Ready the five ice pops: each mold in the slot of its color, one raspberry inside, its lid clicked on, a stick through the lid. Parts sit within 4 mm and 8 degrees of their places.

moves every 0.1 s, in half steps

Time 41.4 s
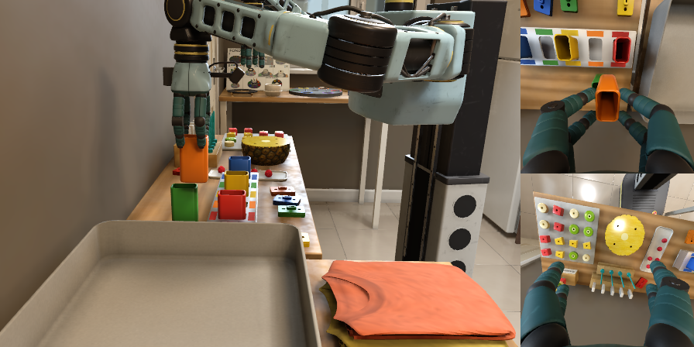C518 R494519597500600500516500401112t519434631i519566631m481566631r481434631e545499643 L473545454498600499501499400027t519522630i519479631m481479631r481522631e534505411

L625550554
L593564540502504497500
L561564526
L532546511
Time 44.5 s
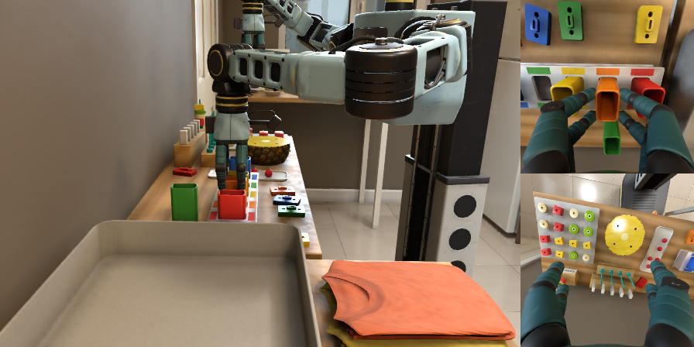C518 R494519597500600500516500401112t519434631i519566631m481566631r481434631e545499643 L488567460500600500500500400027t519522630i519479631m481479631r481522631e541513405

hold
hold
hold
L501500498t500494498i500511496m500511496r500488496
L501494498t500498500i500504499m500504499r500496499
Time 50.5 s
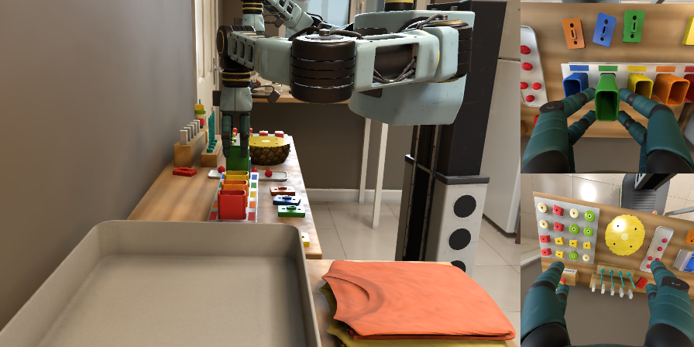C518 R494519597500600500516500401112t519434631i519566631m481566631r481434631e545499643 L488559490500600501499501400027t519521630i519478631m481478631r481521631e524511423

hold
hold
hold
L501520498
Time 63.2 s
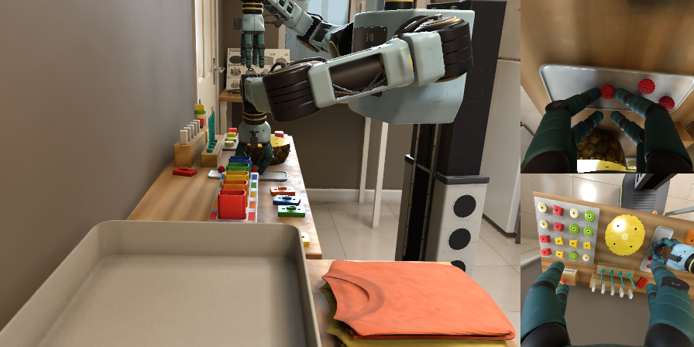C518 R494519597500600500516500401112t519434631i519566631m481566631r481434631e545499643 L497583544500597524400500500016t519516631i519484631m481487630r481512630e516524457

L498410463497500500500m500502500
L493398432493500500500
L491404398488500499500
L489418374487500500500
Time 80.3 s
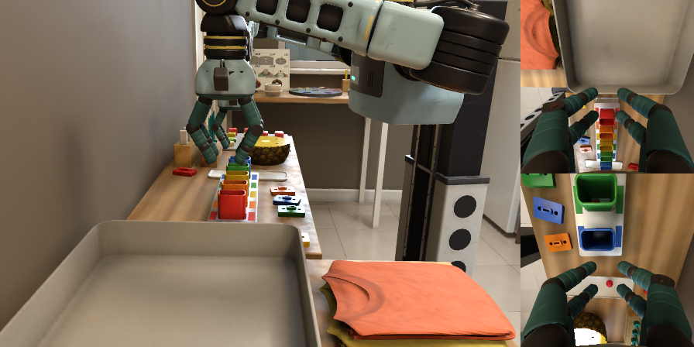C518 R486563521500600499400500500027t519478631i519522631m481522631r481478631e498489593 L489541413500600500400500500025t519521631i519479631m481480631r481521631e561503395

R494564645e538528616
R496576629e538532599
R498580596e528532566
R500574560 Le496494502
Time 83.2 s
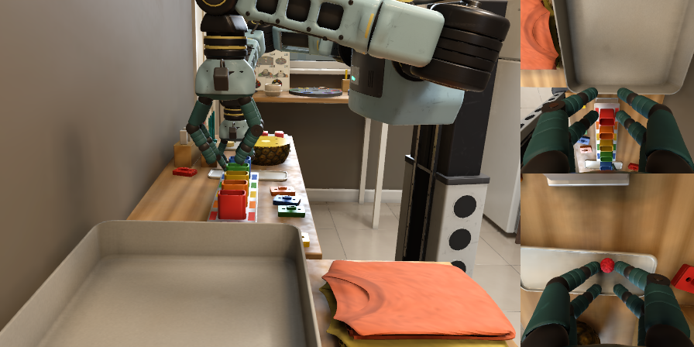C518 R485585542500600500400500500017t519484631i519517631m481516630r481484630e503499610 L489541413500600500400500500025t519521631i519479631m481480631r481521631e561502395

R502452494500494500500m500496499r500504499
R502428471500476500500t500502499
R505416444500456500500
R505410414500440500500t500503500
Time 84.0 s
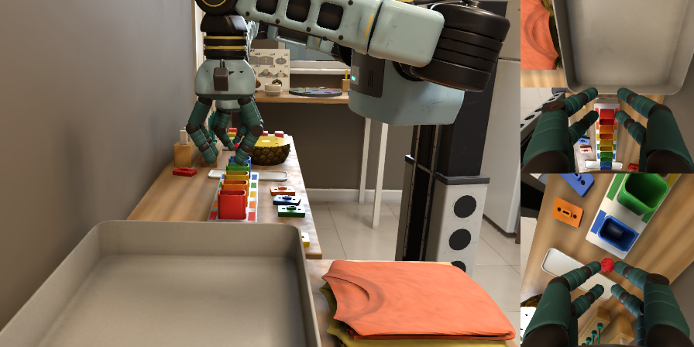C518 R486561517500600501416501447016t519484631i519516631m481513630r481487630e498490593 L489541413500600500400500500025t519521631i519479631m481480631r481521631e561502395

R507478420499442502500
R505508454497462500500
R503528480
R502530494
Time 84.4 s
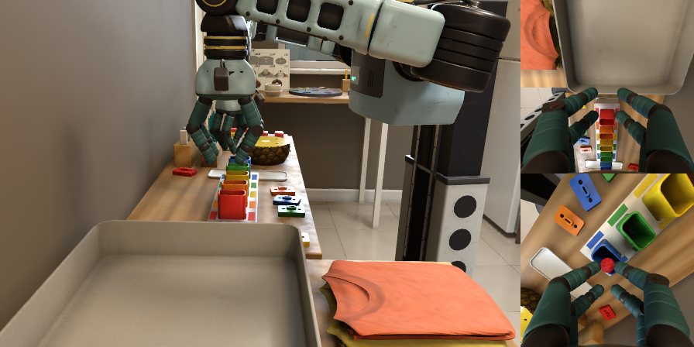C518 R486562509500600500429500430016t519484631i519516631m481513630r481487630e496491584 L489541413500600500400500500025t519521631i519479631m481480631r481521631e561502395

hold
hold
hold
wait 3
Rt500502499i500497499r500501500
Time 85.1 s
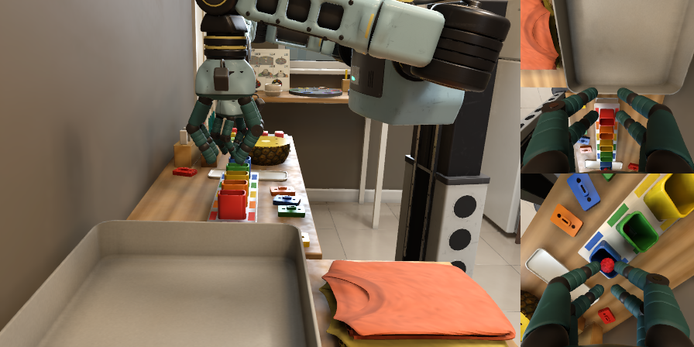C518 R486564509500600500429500430016t519484631i519516631m481513630r481487630e495493584 L489541413500600500400500500025t519521631i519479631m481480631r481521631e561502395

R502494501t500499500i500499500r500499500
R502466501t500498500i500502500m500502500r500497500e504480501
R502436501t500496500i500505500m500505500r500495500e508466503
R502418504
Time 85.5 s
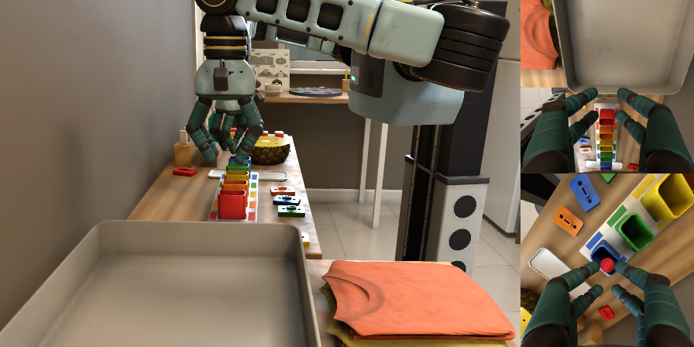C518 R486561509500600500429500430018t519483631i519517631m481514630r481486630e496490584 L488541413500600500400500500025t519521631i519479631m481480631r481521631e561502395

R503418502t500497500i500502500r500496501
R503442502i500501500m500503501r500497501
Rm500503501r500497501
Rm500503501
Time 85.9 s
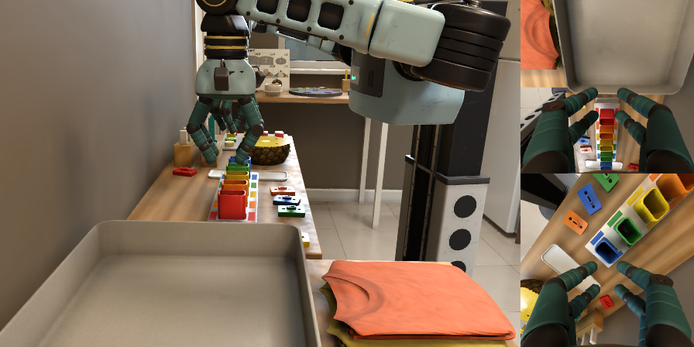C518 R486550509500600499429499430025t519479631i519521631m481518630r481482630e497486585 L489541413500600500400500500025t519521631i519479631m481480631r481521631e561502395

R500496503
Rr500498500
hold
hold
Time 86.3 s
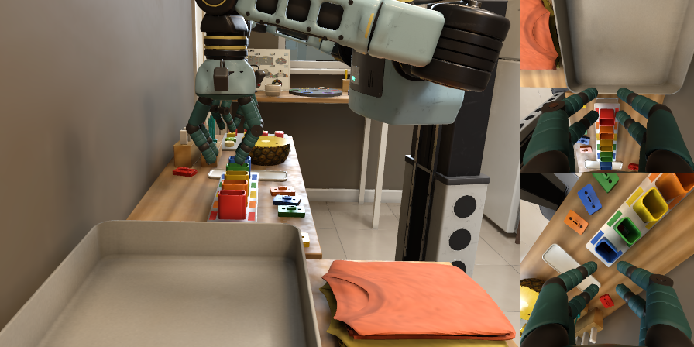C518 R486549509500600500429500430025t519479631i519521631m481520631r481479631e497486585 L489541413500600500400500500025t519521631i519479631m481480631r481521631e561502395

B500501501
B499507511
B497518529
B495528546
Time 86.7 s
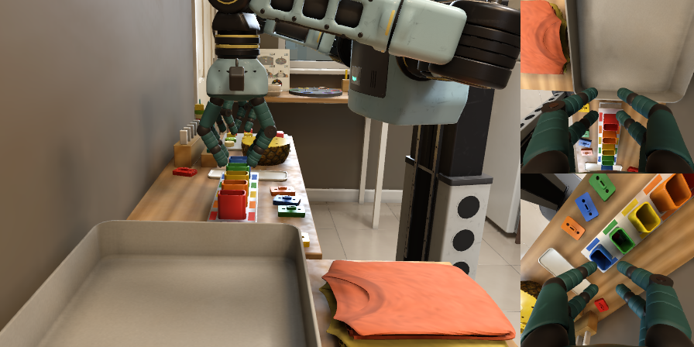C518 R488549500500600499433499426025t519479631i519521631m481520631r481479631e496486578 L495540405500600499400500495025t519521631i519479631m481480631r481521631e567502390

B495533553
B495531550
B496524537
B498511518
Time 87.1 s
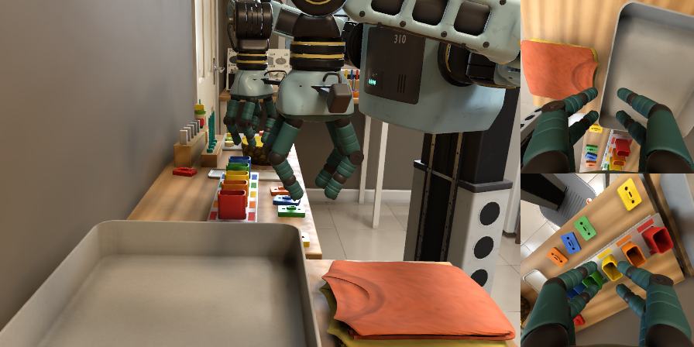C518 R497549473500600500443500418025t519479631i519521631m481520631r481479631e493486552 L517541379500600501402500482025t519521631i519479631m481480631r481521631e590502377

hold
hold
hold
hold
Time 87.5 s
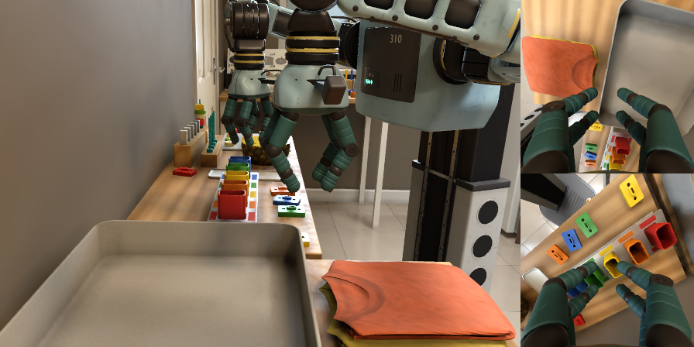C518 R495549476500600499443500418025t519479631i519521631m481520631r481479631e493486552 L515540382500600500402500482025t519521631i519479631m481480631r481521631e590502376

hold
hold
hold
hold
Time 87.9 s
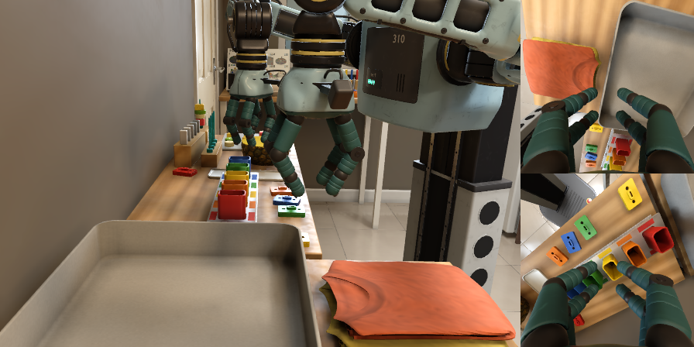C518 R496549475500600500443500418025t519479631i519521631m481520631r481479631e493486551 L516541381500600500402500482025t519521631i519479631m481480631r481521631e591502376

hold
hold
hold
R521518506500484500500t500491500i500509500m500510500r500491500
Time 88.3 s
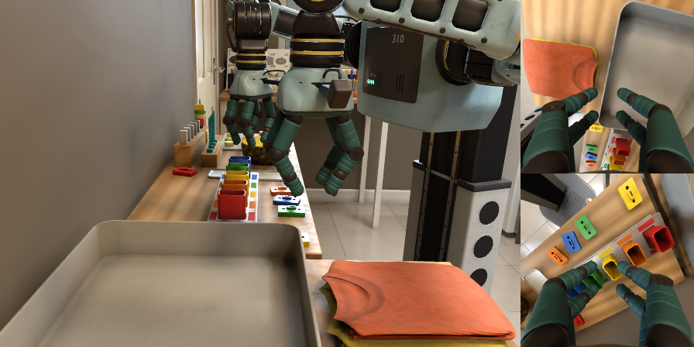C518 R496549475500600500443500418025t519479631i519521631m481520631r481479631e493486551 L516541381500600500402500482025t519521631i519479631m481480631r481521631e591502376

R541542508500466500500
R566576512500450500500
R583602512500442500500
R589620514500440500500e493546472
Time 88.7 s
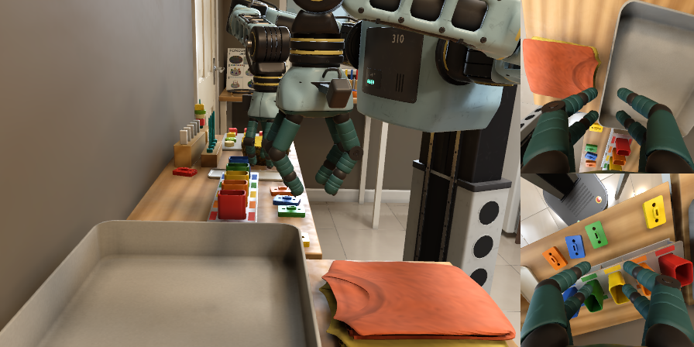C518 R506562476500600500467500406043t519470631i519529631m481530631r481470631e492490550 L516541381500600500402500482025t519521631i519479631m481480631r481521631e591502376

R585622514500442500500i500501500
R569608512500450500500
R548586509500462500500
R528554506
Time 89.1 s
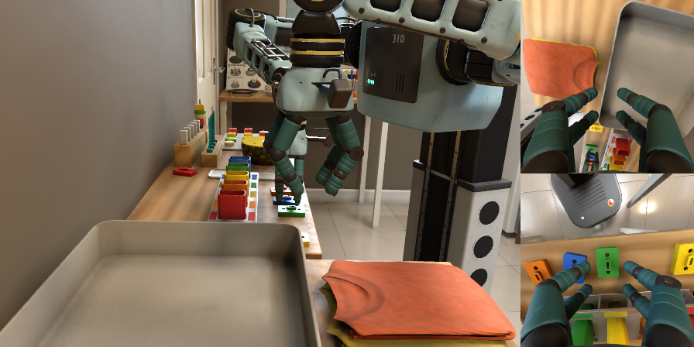C518 R517579477500600501494501400043t519470631i519530631m481530631r481470631e491497545 L516541381500600500402500482025t519521631i519479631m481480631r481521631e591502376

R514526505498490499500
hold
hold
R500498503500500500500
hold
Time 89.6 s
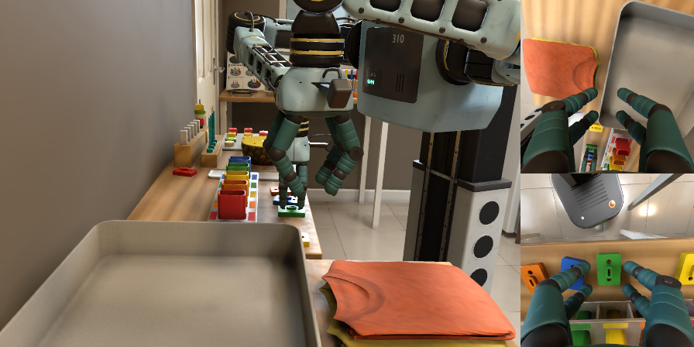C518 R518581478500600500497500400043t519470631i519530631m481530631r481470631e491499545 L516541381500600500402500482025t519521631i519479631m481480631r481521631e591502376

hold
hold
R503514500
R502528497
R502534497
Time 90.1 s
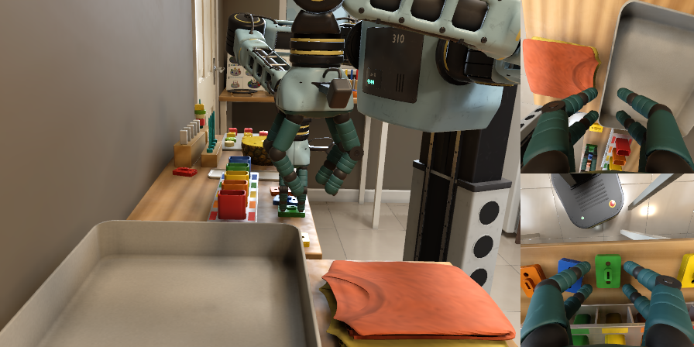C518 R518584477500600500497500400043t519470631i519530631m481530631r481470631e491500544 L516541381500600500402500482025t519521631i519479631m481480631r481521631e591502376

R500530500
R502520501
hold
hold
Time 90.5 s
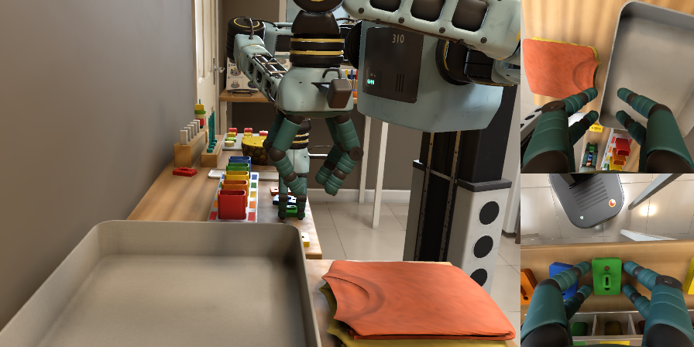C518 R518587477500600500496500400043t519470631i519530631m481530631r481470631e491503543 L516541381500600500402500482025t519521631i519479631m481480631r481521631e591502376

hold
hold
hold
R502500504
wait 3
Rt500505500i500495500m500495500r500505500
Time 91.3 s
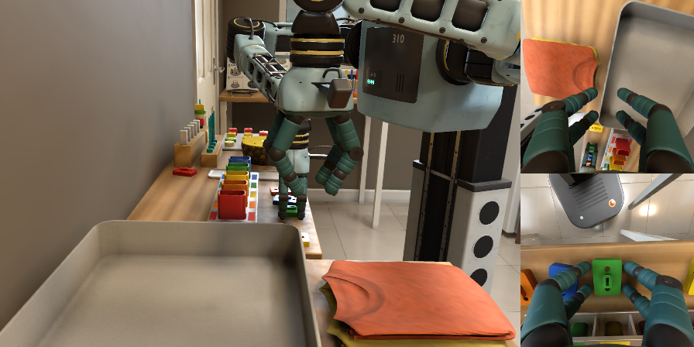C518 R518587477500600500496500400043t519470631i519530631m481530631r481470631e491503543 L516541381500600500402500482025t519521631i519479631m481480631r481521631e591502376

R502502501
Rt500505500i500495500
R500498503t500505500i500495500m500495500r500505500
R500470503t500503499i500495499m500495499r500505499
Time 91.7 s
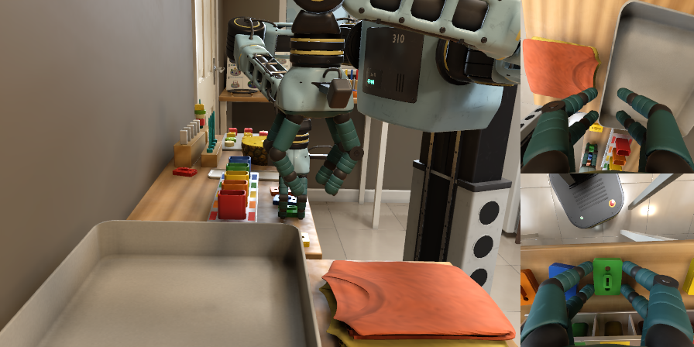C518 R518587477500600500496500400036t519475631i519527631m481526631r481474631e491503543 L516541381500600500402500482025t519521631i519479631m481480631r481521631e591502376

R495436504t500510497i500483495m500484495r500516495e500462513
R475400514t500517494i500473490m500473490r500526490
R452382527500498500500t500519493i500470488m500471488r500529488
R423382540r500528489
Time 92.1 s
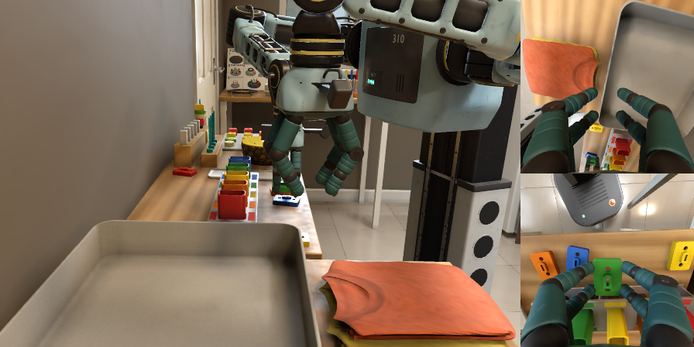C518 R515574478500600500497500400033t519476630i519525631m481525631r481476630e491496548 L516541381500600500402500482025t519521631i519479631m481480631r481521631e591502376

R400394550500496500500
R386416555t500517494
R387438558502496501500
R407468548e507490550
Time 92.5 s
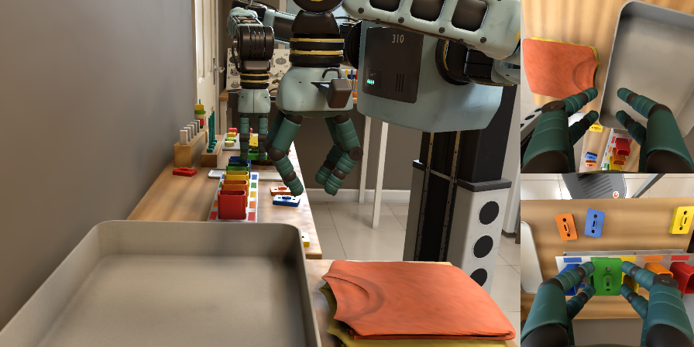C518 R496558487500600500499500400033t519476630i519525631m481525631r481476630e492491562 L516541381500600500402500482025t519521631i519479631m481480631r481521631e591502376

R434490535
R462502521
hold
hold
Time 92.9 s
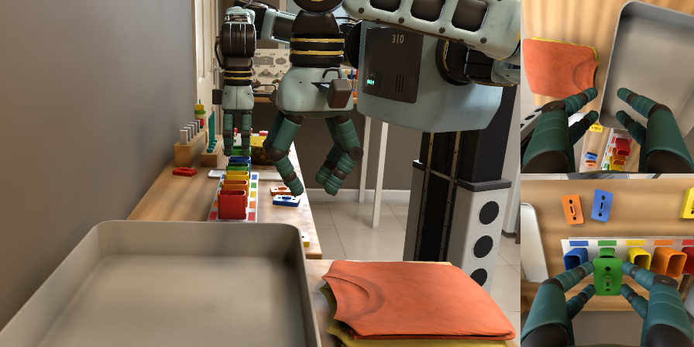C518 R489558490500600500499500400033t519476630i519525631m481525631r481476630e493490566 L516541381500600500402500482025t519521631i519479631m481480631r481521631e591502376

hold
hold
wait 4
R503516502498498499500
R503530502498496499500
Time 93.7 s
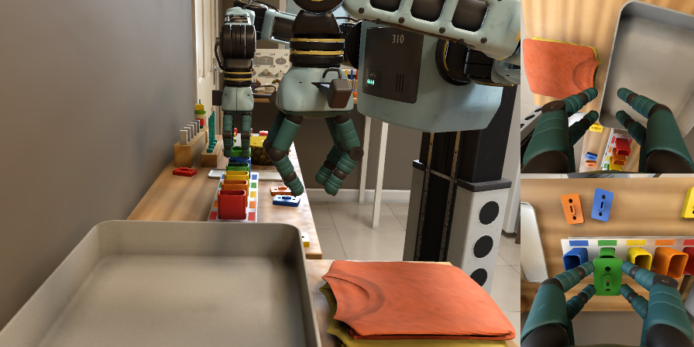C518 R489559490500600500500500400033t519476630i519525631m481525631r481476630e493491566 L516541381500600500402500482025t519521631i519479631m481480631r481521631e591502376

R503540502
R503540502
R502538504
R502534504
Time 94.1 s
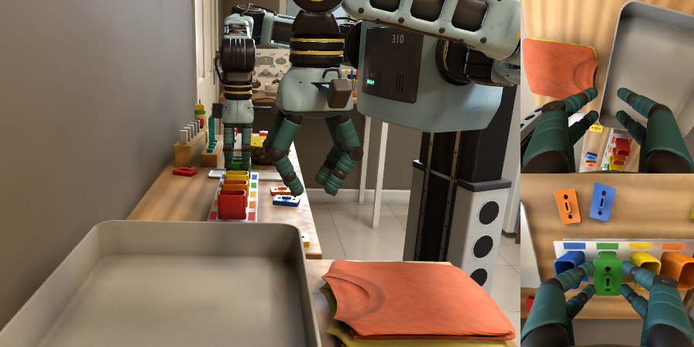C518 R489565490500600500501500400033t519476630i519525631m481525631r481476630e492494566 L516541381500600500402500482025t519521631i519479631m481480631r481521631e591502376

R500532503
R500528503
R500528503
R500524503
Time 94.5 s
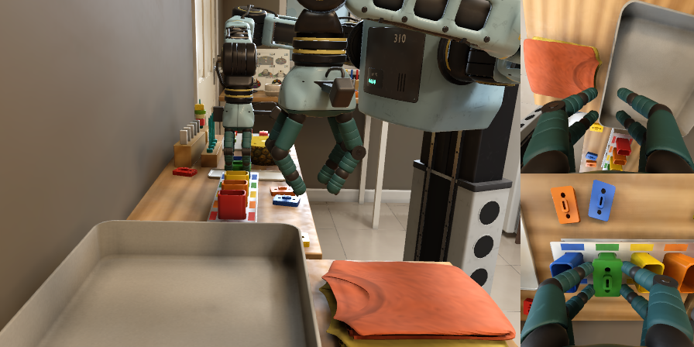C518 R489567490499600499501499400032t519476630i519525630m481524630r481476630e492495565 L517540381500600500402500482025t519521631i519479631m481480631r481521631e591502376

R500510503 L496500502
R500498503
R500496503
hold
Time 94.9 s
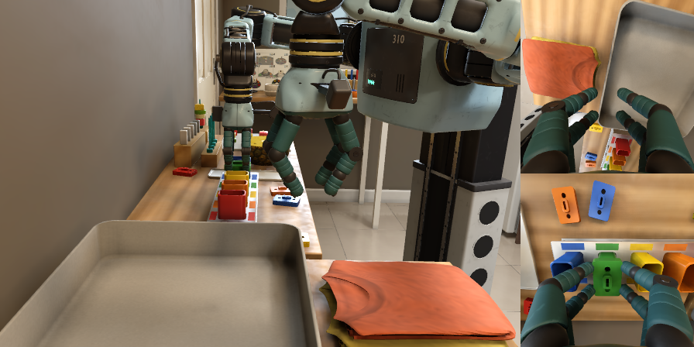C518 R489567490500600500501500400033t519476630i519525630m481524630r481476630e492495565 L516541381500600500402500482025t519521631i519479631m481480631r481521631e591502376

R502498504
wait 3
Rt500509498i500485496m500485496r500515496
R502494501t500501500i500501500m500501500r500501500
R502474501t500498500i500502500m500502500r500498500
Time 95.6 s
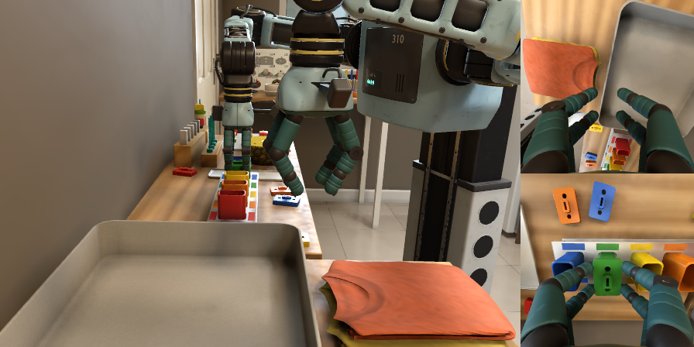C518 R489566490500600500501500400034t519475630i519526631m481526631r481475631e492495566 L516540381500600500402500482025t519521631i519479631m481480631r481521631e591502376

R509456502500502500500t500496500i500503500m500503500r500496500e504476501
R534452505500510500500
R567466508500522500500
R603498510500530500500t500499500i500501500m500502500r500498500
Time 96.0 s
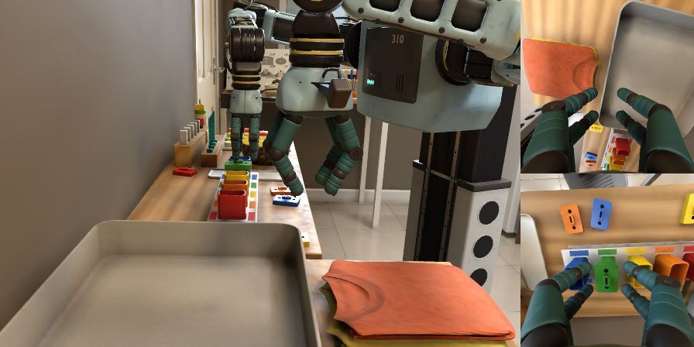C518 R495560491500600500494500400041t519472630i519529631m481528631r481471631e493491566 L516541381500600500402500482025t519521631i519479631m481480631r481521631e591502376

R624534511500536500500t500498500i500502500
R622574511500534500500e493514470
R602600511500530497500t500499501
R568604509500520497500t500499501r500499500
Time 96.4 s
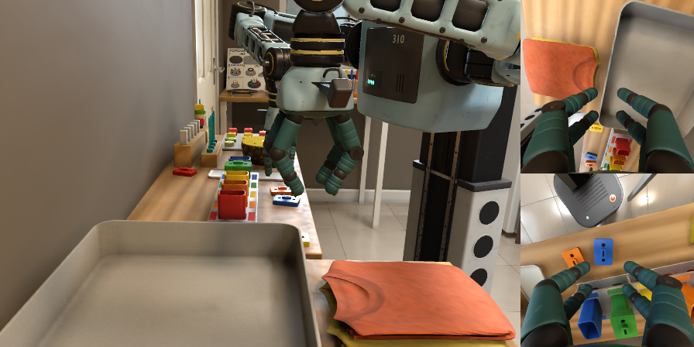C518 R512569492499600500477500403044t519470630i519530631m481530631r481470631e492492562 L516540381500600500402500482025t519521631i519479631m481480631r481521631e591502376

R538590506500512497500
R519558504
R508530503
hold
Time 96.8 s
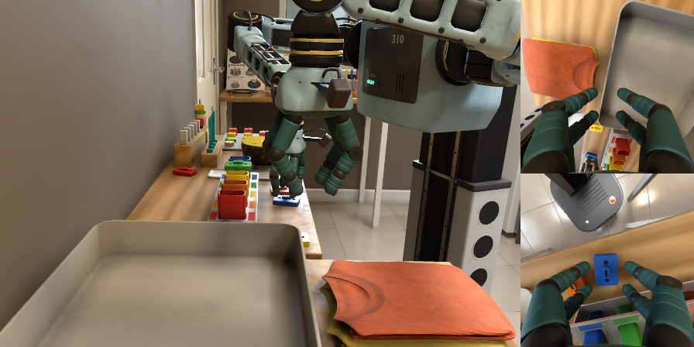C518 R517581492500600500472500404045t519469631i519530631m481530631r481470631e491498559 L516541381500600500402500482025t519521631i519479631m481480631r481521631e591502376

hold
hold
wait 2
R499514504499496502500
R500526507499492502500
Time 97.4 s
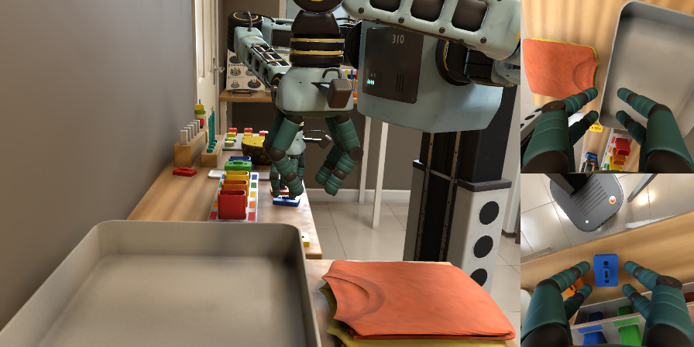C518 R517581493500600500473500404045t519469631i519530631m481530631r481470631e491499559 L516541381500600500402500482025t519521631i519479631m481480631r481521631e591502376

R500534507
R500530503
R500520503
hold
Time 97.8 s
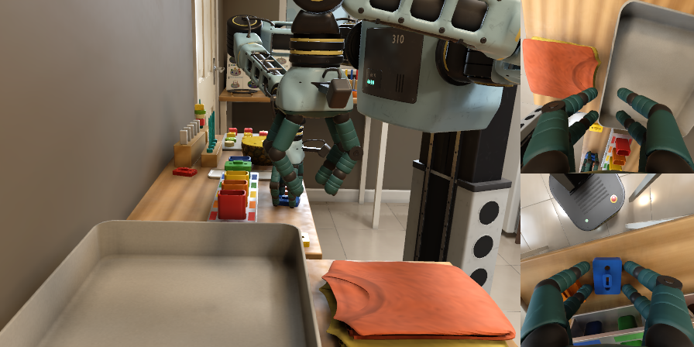C518 R516587493500600500476500403045t519469631i519530631m481530631r481470631e490501558 L516541381500600500402500482025t519521631i519479631m481480631r481521631e591502376

R500502503500500500500
hold
R502500501
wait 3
R500502503t500505500i500495500m500496500r500505500
hold
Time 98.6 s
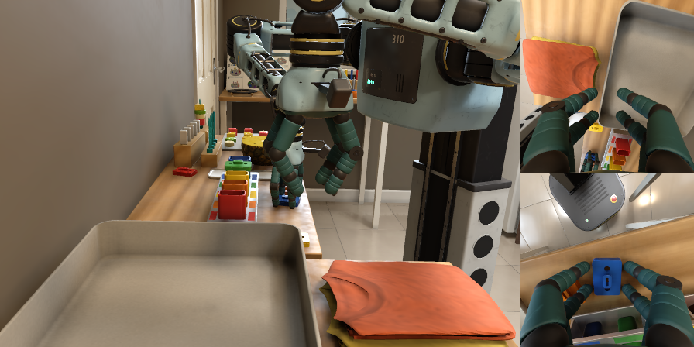C518 R517587493500600500476500403043t519470631i519530631m481529631r481470631e490502558 L516541381500600500402500482025t519521631i519479631m481480631r481521631e591502376

Rt500505500m500496500
R502498501t500505500i500495500m500496500r500504500
R500470503t500505500m500501500r500499500
R498436503t500504499i500495499m500495499r500505499e505462514
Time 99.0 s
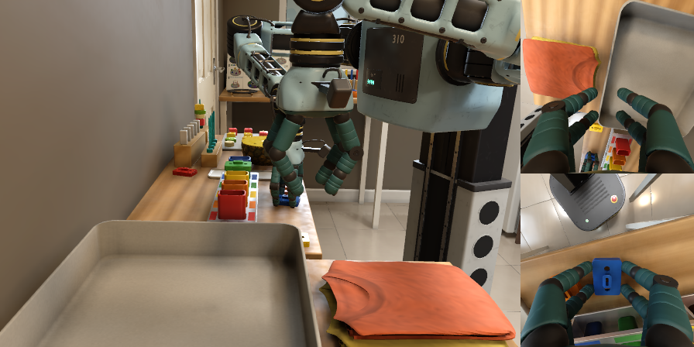C518 R517586493500600500476500403036t519474632i519526631m481527631r481473631e490501558 L516541381500600500402500482025t519521631i519479631m481480631r481521631e591502376

R482398511499494502500t500510497i500483495m500483495r500517495
R464376521500488500500t500517494i500472489m500472490r500528490
R435376534500482500500t500518493i500470487m500471488r500529488
R411388546500478500500i500471488m500472489r500528489
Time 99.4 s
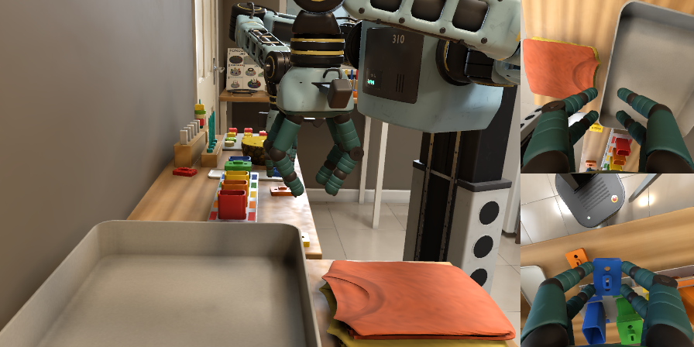C518 R511568495499600500481499402033t519476630i519525631m481525630r481476631e492492567 L516541381500600500402500482025t519521631i519479631m481480631r481521631e591502376

R395414554500474500500
R391442556503474500500
R410474547503476500500
R435498534502482501500e510502527
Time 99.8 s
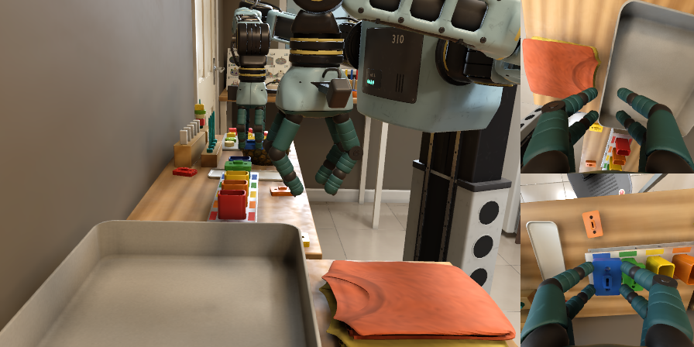C518 R494557503500600499494499400033t519476630i519525631m481525630r481476631e496490579 L516540381500600500402500482025t519521631i519479631m481480631r481521631e591502376

R463508520e504500511
Re502498504
hold
hold
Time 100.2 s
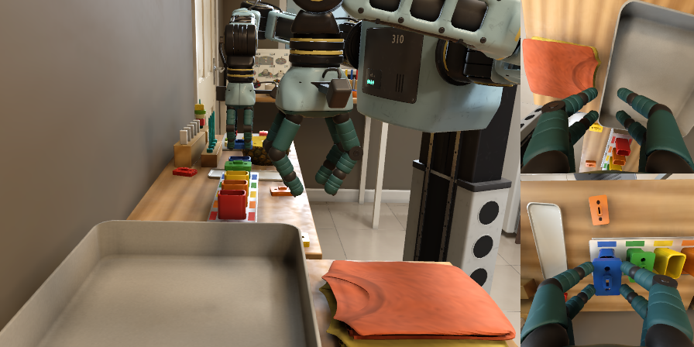C518 R490558505500600500499500400033t519476630i519525631m481525630r481476631e497490581 L516541381500600500402500482025t519521631i519479631m481480631r481521631e591502376

hold
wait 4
R500516503
R500530503
R500540503
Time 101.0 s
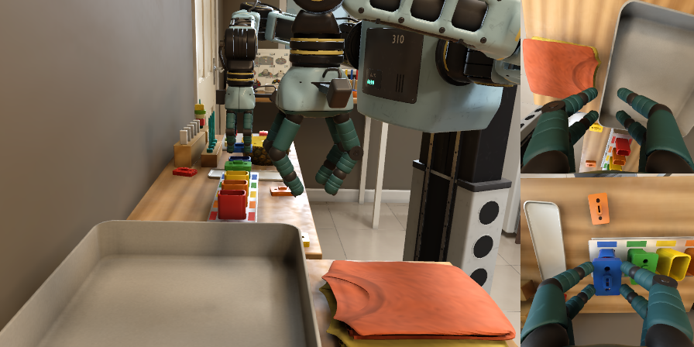C518 R489560505500600500499500400033t519476630i519525631m481525630r481476631e497491581 L516540381500600500402500482025t519521631i519479631m481480631r481521631e591502376

R503540502
R503536502
R503534502
R500532503
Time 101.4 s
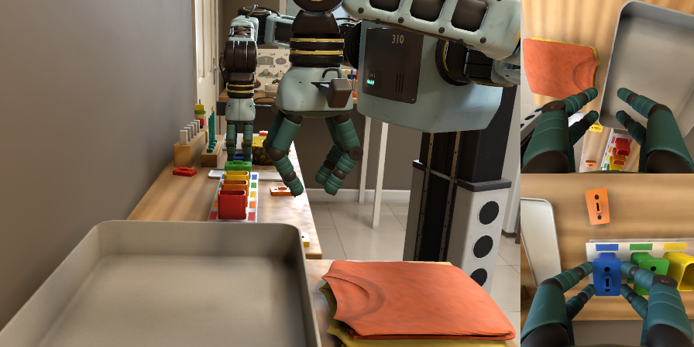C518 R490566505499600500499500400033t519476630i519525631m481525630r481476631e496494580 L516540381500600500402500482025t519521631i519479631m481480631r481521631e591502376

R500528503
R500528503
R500522503
R500510503
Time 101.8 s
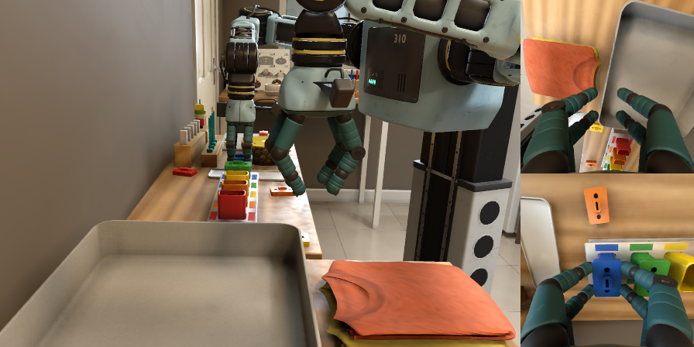C518 R490567505499600500499499400032t519475630i519524630m481524630r481476630e496494580 L517540381500600500402500482025t519521631i519479631m481480631r481521631e591502376

R500498503
R500496503
hold
hold
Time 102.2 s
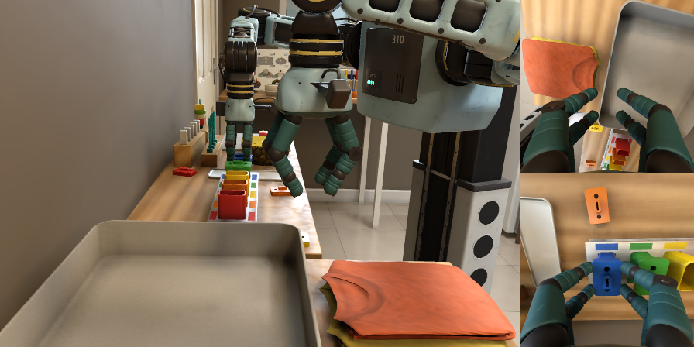C518 R489567505499600500499500400033t519475630i519524630m481524630r481476630e496494580 L516541381500600500402500482025t519521631i519479631m481480631r481521631e591502376

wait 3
Rt500509498i500485496m500486496r500515496
R500494503t500499500i500499500m500499500r500499500
R500476503t500498500i500502500m500502500r500498500
R498456506499500502500t500497500i500503500m500503500r500497500
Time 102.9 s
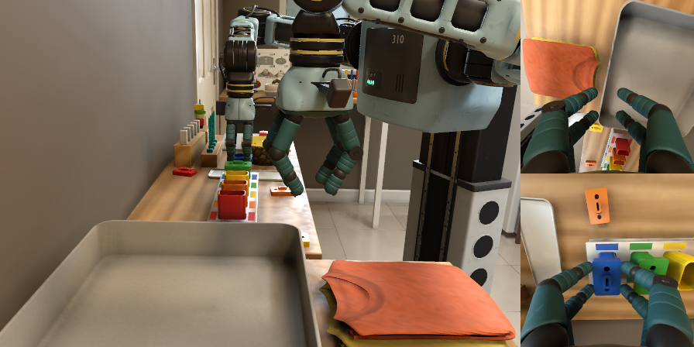C518 R489566505500600500499500400036t519473630i519526631m481526631r481473631e496494580 L516540381500600500402500482025t519521631i519479631m481480631r481521631e591502376

R483444520499504504500
R466446539500510510500e521476536
R437462568501518516500i500502500m500502500r500498500
R416476589503522520500t500499501i500502500
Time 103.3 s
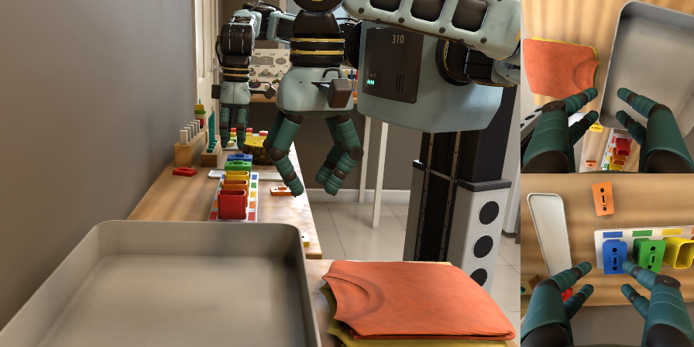C518 R484557510495600500494499400040t519472630i519528631m481528631r481472631e499491586 L516540381500600500402500482025t519521631i519479631m481480631r481521631e591502376

R400492603504522521500t500498501i500502500m500502500r500498500
R394504611504522521500
R393516612504522521500
R394526611504522521500e531520546
